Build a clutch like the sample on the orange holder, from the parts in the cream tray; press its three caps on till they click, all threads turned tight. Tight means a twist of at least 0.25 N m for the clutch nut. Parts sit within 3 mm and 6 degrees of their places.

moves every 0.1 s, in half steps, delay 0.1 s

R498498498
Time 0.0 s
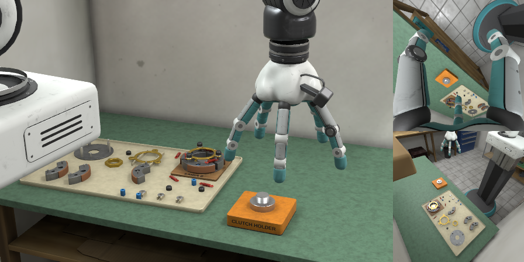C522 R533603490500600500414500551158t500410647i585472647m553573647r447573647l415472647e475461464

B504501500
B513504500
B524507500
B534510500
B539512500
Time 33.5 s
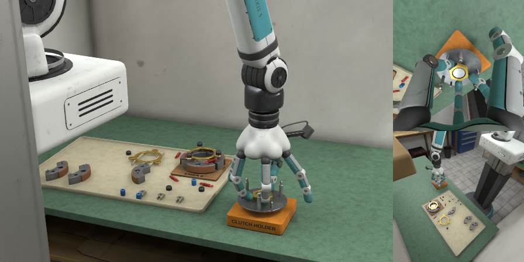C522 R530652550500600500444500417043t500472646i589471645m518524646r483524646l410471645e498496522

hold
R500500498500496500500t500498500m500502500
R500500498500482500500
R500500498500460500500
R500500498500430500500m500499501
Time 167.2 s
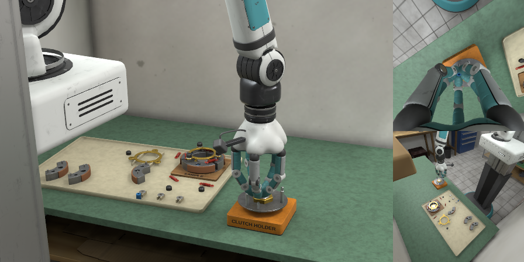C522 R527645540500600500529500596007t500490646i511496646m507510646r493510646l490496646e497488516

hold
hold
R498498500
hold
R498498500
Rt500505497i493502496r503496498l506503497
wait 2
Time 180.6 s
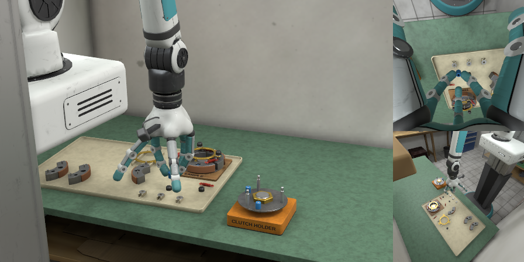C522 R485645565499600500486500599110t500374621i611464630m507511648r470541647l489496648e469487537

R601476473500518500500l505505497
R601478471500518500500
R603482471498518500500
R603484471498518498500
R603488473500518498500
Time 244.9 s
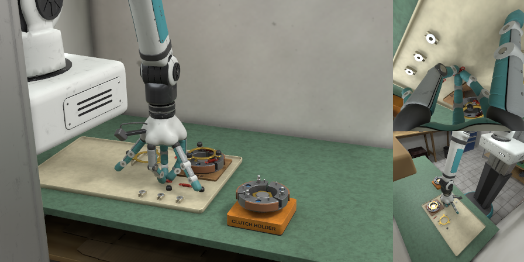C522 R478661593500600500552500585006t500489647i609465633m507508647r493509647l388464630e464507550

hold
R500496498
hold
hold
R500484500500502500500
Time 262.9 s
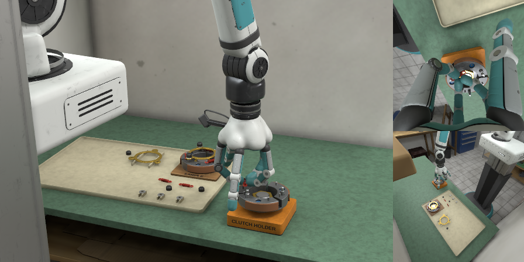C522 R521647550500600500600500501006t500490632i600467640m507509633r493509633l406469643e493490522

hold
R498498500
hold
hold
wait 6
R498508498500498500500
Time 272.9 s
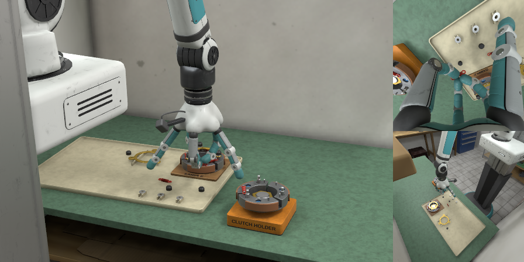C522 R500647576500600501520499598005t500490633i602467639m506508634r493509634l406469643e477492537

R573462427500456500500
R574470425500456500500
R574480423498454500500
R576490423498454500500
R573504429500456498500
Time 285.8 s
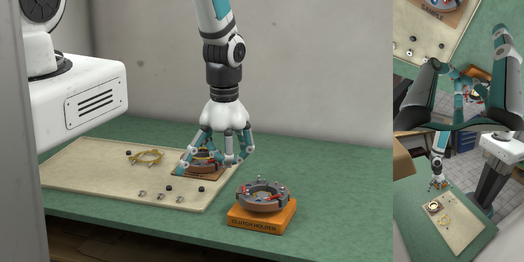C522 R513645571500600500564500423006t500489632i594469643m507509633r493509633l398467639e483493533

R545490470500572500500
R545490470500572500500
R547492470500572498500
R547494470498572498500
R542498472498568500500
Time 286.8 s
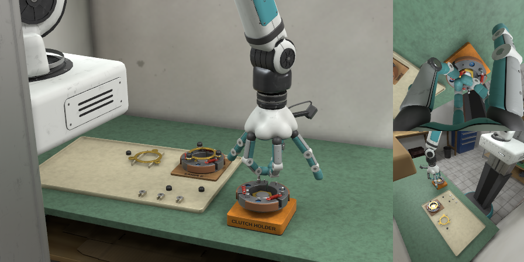C522 R535645558500600500453500412006t500489632i594469643m507509633r493509633l398467639e496495523

R500506498
hold
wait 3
R498498500
R496498499
hold
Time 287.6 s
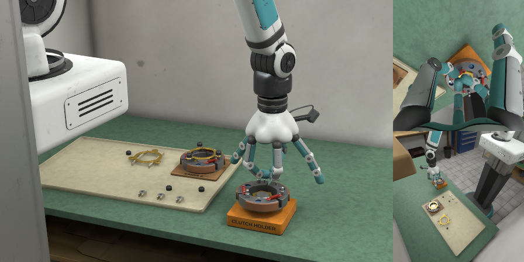C522 R535647558500600500451500413006t500489633i594469643m507509633r493509633l398467639e497496523

hold
hold
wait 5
R498506498
R498512498
R498512498
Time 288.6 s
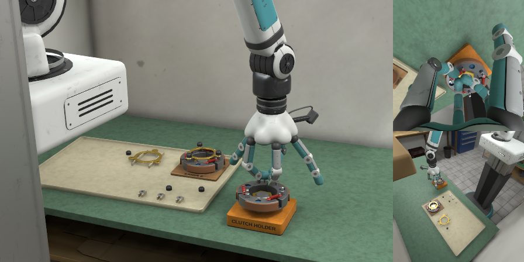C522 R535648558500600500451500413006t500489633i594469643m507509633r493509633l398467639e497496523

R498510498
R498510498
R500508500t500503497r502497497
hold
hold
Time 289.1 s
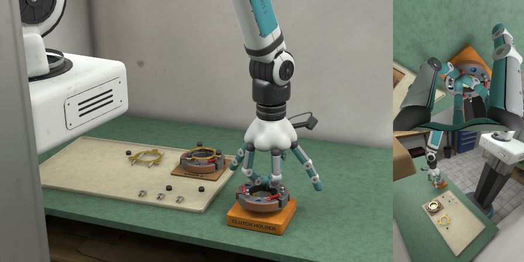C522 R535651558500600500451500413006t500489632i594469643m507509633r493509633l398467639e497499524

R498500498
hold
Rt500502498m498498498r501498498
Rt500501500m499499500r500499500
Rt500499500m500501500r500501500
Rm501501500
Rt500498500r499501500
Rm501501500r499501500
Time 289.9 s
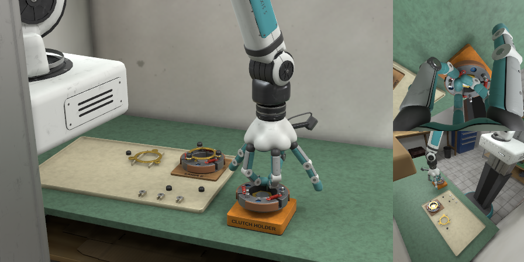C522 R535651558500600500451500413007t500488632i594469643m507509633r493509633l398467639e497499524

Rt500496500i504499497m502503500r498503500l497499498
Ri511496492m502504500r498504500l493498495
Ri513496491
Ri513496490l495498496
Rl494498495
Ri506498495
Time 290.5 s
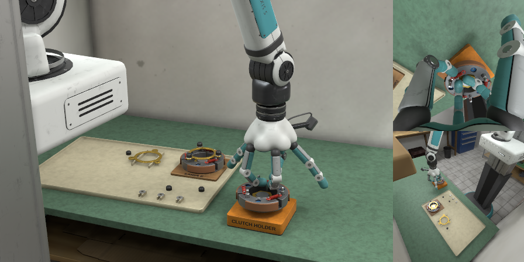C522 R535651558500600500451500413016t500484632i606466635m510513633r491513633l392465634e497499524

Rl497499497
hold
Ri501500499
R500496498t500498501m501501500r499501500l499500499
R500486498t500494501m503504500r497504500
R498476498500496502500t500491500m505507500r495507500
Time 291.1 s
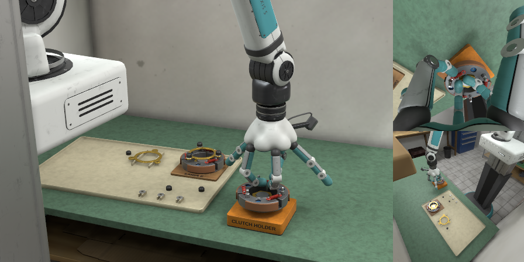C522 R535651558500600500451500413017t500484632i612464629m510514633r490514633l388463630e497499524

R496470499500474502500t500489500m506509500r493509500
R492468498500446500500t500489500m507510500r493510500
R486470497502426500500t500489505m507510505r493510505
R484476497502416500500t500489508m507509508r493509508
R484482497500414500500t500490511m507509512r495507510
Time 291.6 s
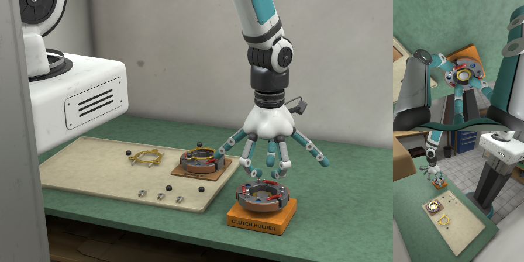C522 R533643558500600500486500401047t500468634i613464629m518525634r482525633l387464629e495493522

R484486499500420500500t500491509m505507508r494508509
R486490497500438500500t500493506m505507506r495507507
R491494496500458500500t500496502
R494498497500478500500
hold
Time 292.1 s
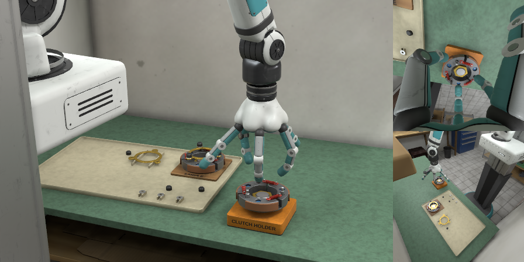C522 R529640558500600500549500413075t500455647i613464629m527537646r473537646l387464629e492489522

Rt500498500
hold
hold
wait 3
R490494508
R480490520
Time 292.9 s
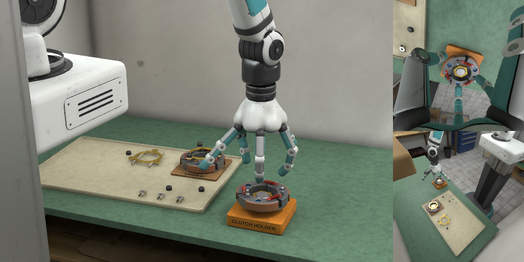C522 R529640558500600500551500414078t500453646i613464629m528538647r473538647l387464629e492489522

R467490532
R457494543
R446498555
R437500563
R432502568
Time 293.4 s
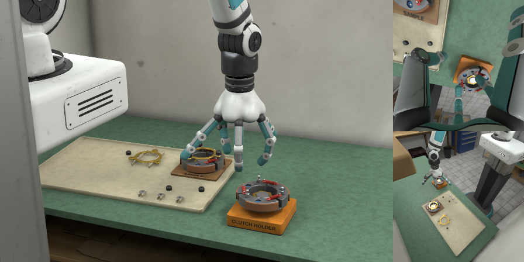C522 R518639570500600500551500414078t500453646i613464629m528538647r473538647l387464629e486489528

R428504574
R428506574
R428506574
R428506574
R427508573
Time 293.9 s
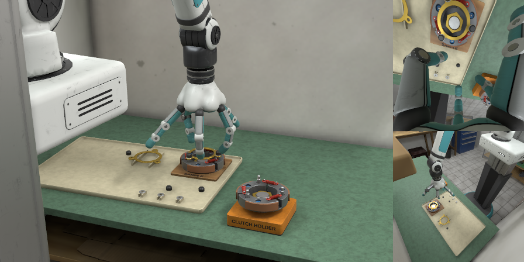C522 R498641591500600500551500414078t500453646i613464629m528538647r473538647l387464629e474493539

R429510572
R429512572
R429512572
R431512572502502500500
R436514565
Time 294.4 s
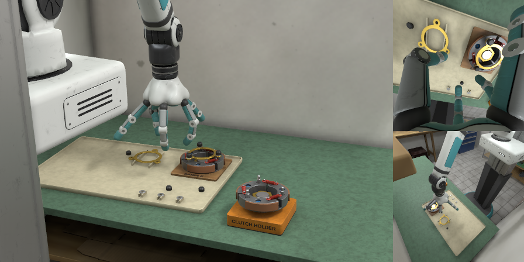C522 R477644612500600500551499414078t500453646i613464629m528538647r473538647l387464629e461501549

R446514555
R459512541
R470512529
R483508515
R495504503
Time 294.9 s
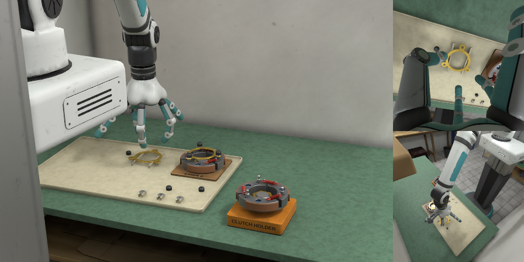C522 R465649624500600500550500414078t500453646i613464629m528538647r473538647l387464629e453512554

R500500500
hold
hold
R501498496
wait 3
R503496496
hold
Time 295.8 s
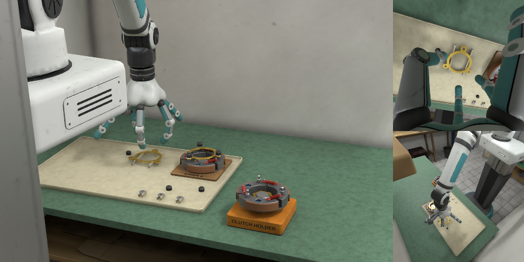C522 R465649625500600500550500414078t500453646i613464629m528538647r473538647l387464629e452513555

hold
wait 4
R501518496
R498538498
R498544498500502500500
R500534498
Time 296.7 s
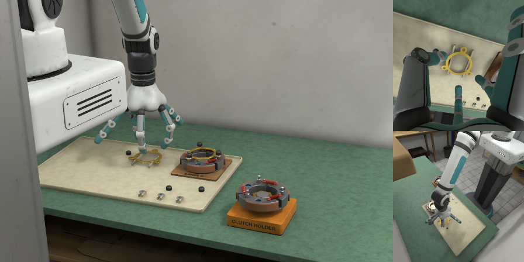C522 R465653625500600500550500414078t500453646i613464629m528538647r473538647l387464629e453516555

R501526496
R500520498
R500516498
R500508498
R500502498
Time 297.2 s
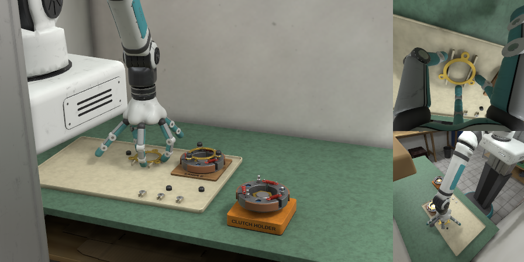C522 R465661625500600500550500413078t500453646i613464629m528538647r473538647l387464629e453523557

hold
hold
R501502496t500503500m498497499r502497498
R501504496t500507496m497496497r503495496
R500504498t500505498r503496497
R498504498t500504497m497496497r503496496
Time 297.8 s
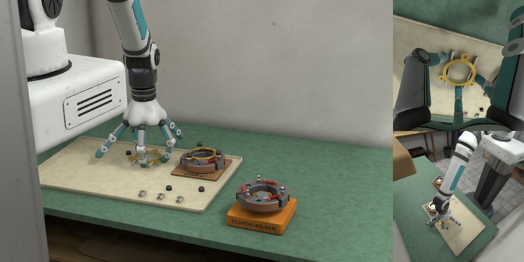C522 R465662625500600500550500413073t500456646i613464629m526536646r474535645l387464629e453524557

Rt500503497m497497497
R501502496t500503500i499500501m498497500r502498500l501500501
Rt500507499i496501504m497495500r503496500l506502505
Ri494502505
Rt500507498i494502505m497495499l506502505
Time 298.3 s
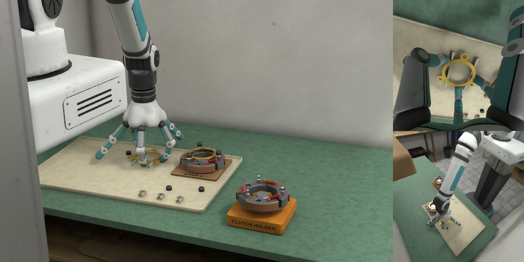C522 R465663625500600500550500413066t500459643i612464630m524534643r476533643l389464630e453524557

Ri494502505r504495498l506502505
Ri494502505l506502505
R501494496i494502504l506502504
R501484496i494502504l506502504
R503468496i493502504l507502504
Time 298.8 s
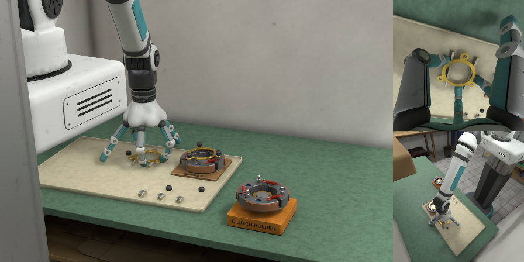C522 R465662625500600500550500413065t500460643i603467638m524533644r476532643l398467638e453524557

R506454491500498502500i493502504m496495498l507502504
R521452474500494502500i493502504l507502504
R538456454500492500500i493502504r503496499l507502503
R553462439500490500500
R561468430500488500500
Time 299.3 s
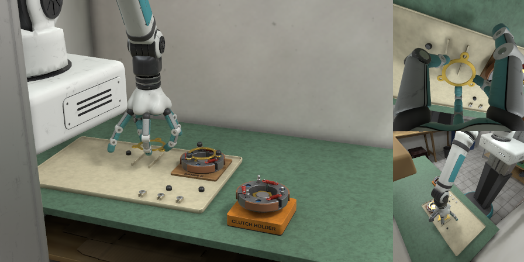C522 R469652619500600500553500415065t500460643i593470643m524533644r476532643l408470644e456512554

R564474425500486500500
R564476423498486500500
R566480423498486500500
R566482423500486500500
R566486423500486500500
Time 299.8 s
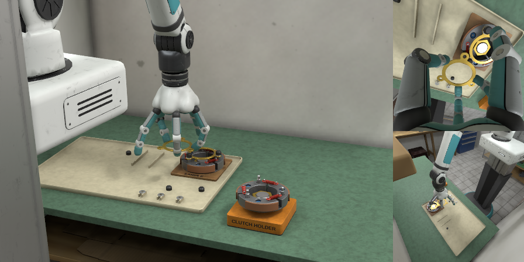C522 R487645600500600500563500423065t500460643i590471645m524533644r476533643l411471645e467498545

R566486423498486500500
R566488421498486500500
R566490421500486500500
R566492421500486500500
R566492423500486500500
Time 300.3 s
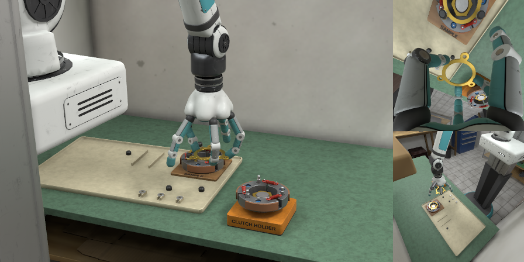C522 R505642579499600500573501432065t500460643i590471645m524533644r476533643l411471645e479491535

R566494423500486498500
R564496423498486498500
R559498428498488500500
R553500439500488500500
R540502453500490500500
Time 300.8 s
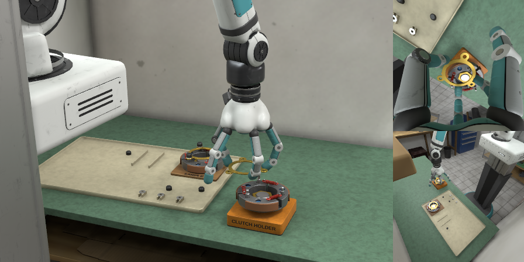C522 R523641558500600500582501442065t500460643i590471645m524533644r476533643l411471645e490489524

R529504465498494500500
R516504479
R506504489500498498500
R501502496
hold
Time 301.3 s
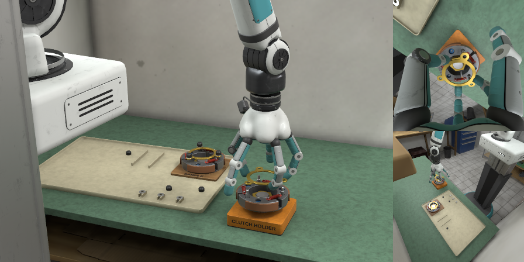C522 R531643550500600500585500447065t500460643i590471645m524533644r476533643l411471645e495490519

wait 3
R498500500
hold
R498498500
hold
hold
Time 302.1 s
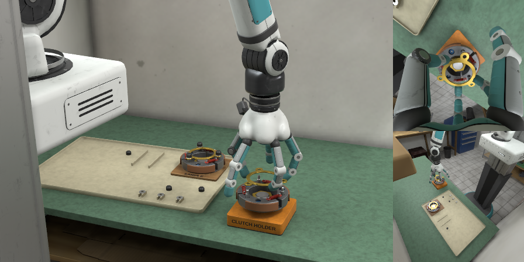C522 R530643550500600500585500447065t500460643i590471645m524533644r476533643l411471645e495490520

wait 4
Ri499500500m498495498r503495498l500500501
hold
R498506498500502500500
R497512495
R496512497
R498510498
R500506498
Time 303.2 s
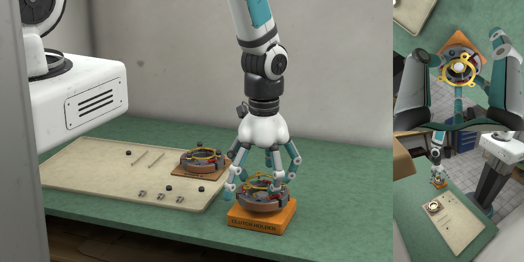C522 R530645550500600500585500447065t500460643i589471645m525533643r476532643l411471645e496491520

R500504498
hold
hold
Rt500505498m497497499r502497499
Rt500502499m499499500r501499500
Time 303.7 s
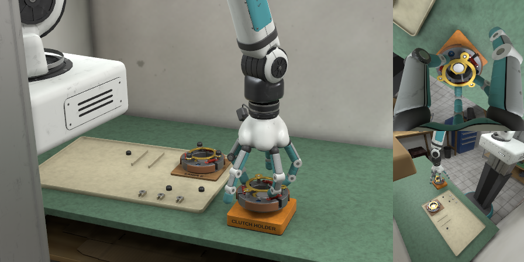C522 R530647550500600500585500447065t500460643i589471645m525533643r476532643l411471645e496492521

Rt500500501m500500501r500500501
R498500498t500500501m501500501
Rt500499502m501500502r499501502
Rt500499502m501501502r499501503
Rt500497502m502502502r497503504
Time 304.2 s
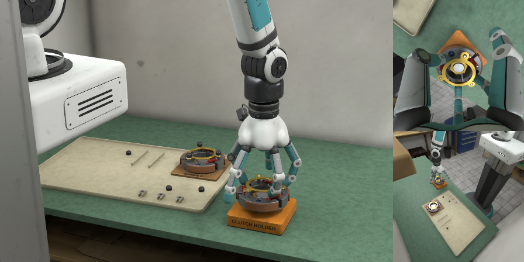C522 R530647550500600500585500447068t500457645i589471645m526534645r476532643l411471645e496492521

Rt500497501m502503501r496505504
Rr495506504
Rr495507504
R498504498
R498494498r494508503
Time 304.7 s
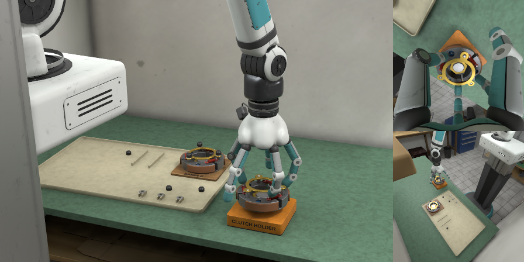C522 R530646550501600499585499447073t500454647i589471645m528537646r475533646l411471645e496492521

R499482496r494508503
R499472496i506498497r498504500l494498497
R500470498i513496493r501499499l487496492
R498480498t500499500i513496492r503497498l487496492
Ri513496491m499500501l487496491
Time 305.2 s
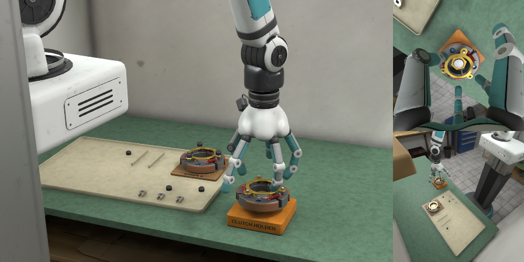C522 R530641550500600500585500447078t500454647i597468641m528537646r471539648l403468641e494488519

Ri511497492l488496491
R500500500m499500500l490497492
Ri506498495
Ri504498496
Ri503499497
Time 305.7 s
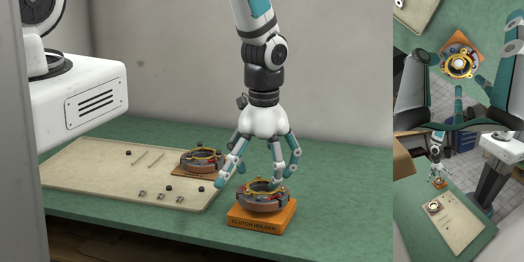C522 R530640550500600500585500447077t500454647i610464631m527537646r473538647l389464630e494488519

hold
hold
R487494504500496500500t500503499m498498499r502497499l499500499
R472490509500492500500t500507495m496495495r504495495
R456492518500486500500t500510491m494492491r506492491
R442498525500480500500t500511489m494491489r506492489
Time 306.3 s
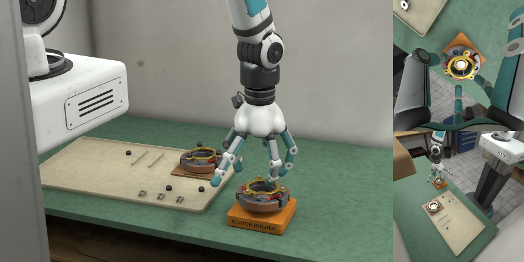C522 R527640551500600500586500449071t500457645i613464629m525535645r474535645l388464629e492486520

R427508530500474500500t500510491m494492491r506492491
R416514534500470500500t500510495m494492495r506492495
R407520539500468500500m494491498r506491498
R404522540502468500500t500504499m496495499r504494499
R411524536502470502500t500502499m497495499r504495499
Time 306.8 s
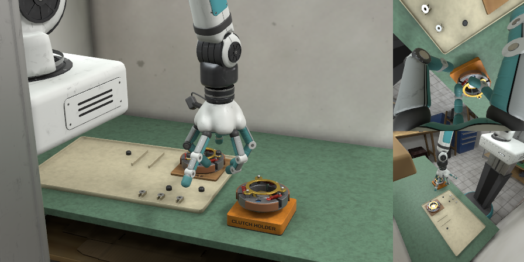C522 R506642560501600500596499473039t500473633i613464629m516522633r484522634l387464629e482486529

R427524530502474502500t500504499m497496499r503496499
R445524522500482500500t500506500m498497500
R462520515500488500500t500504498i499500501m499498498r502498498l501500501
R480514506502492502500t500500501i501500500m499499500r501499500l500499500
R494508501t500499500
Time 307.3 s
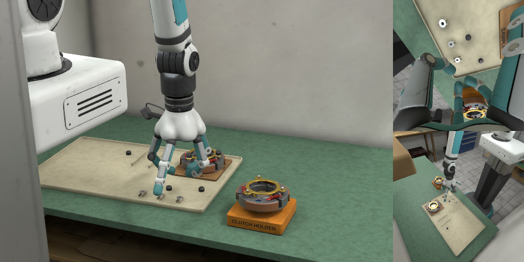C522 R488649568500600499600499494025t500479632i612464629m512516632r488516632l387464629e472491538

Rt500503499i498501502m498497499r502497499l502501502
Rt500501500i499500500m500500501r500500501l500501500
Rt500502499i499500501m499499499r501499499l500501500
Rt500500501i501499499m501501501r499501501l499499499
Rl499499499
Rm501501501
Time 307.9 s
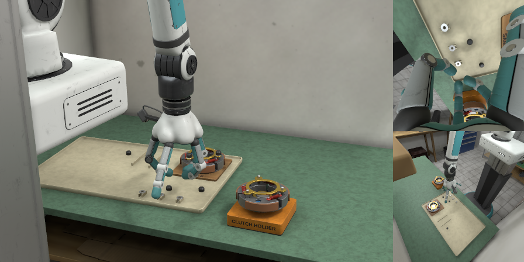C522 R487651569499600500600501495022t500480632i613463629m511515632r489515632l387463629e472492539

R501498496
R503498496
R503498496
hold
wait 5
R500522498
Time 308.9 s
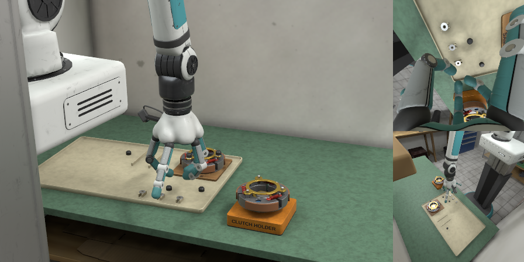C522 R487651569499600500600501495023t500480632i612463629m512516633r489516633l387463629e473491539

R498544498
R498546498
R500536498
R501528496
R500520498
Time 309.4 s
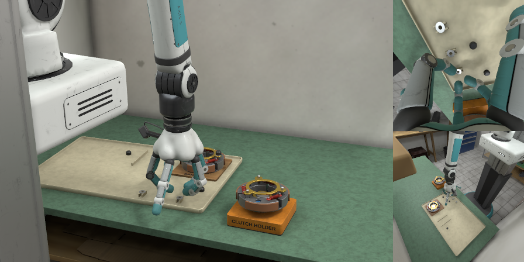C522 R487661569499600500600501495023t500480632i612463629m512516633r489516633l387463629e474500542

R500514498
R500510498
hold
hold
hold
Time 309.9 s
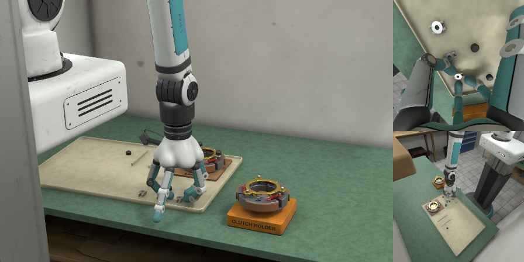C522 R487664569499600500600501495023t500480632i612463629m512516633r489516633l387463629e475503544

hold
Rt500503500m498497500r502497500
Rt500505500m497496500r503496500
Rm497496500r503496500
Rt500505500m497496500r503496500
Rt500505501m500500499r503496500
Rt500505500m500500499r503496500
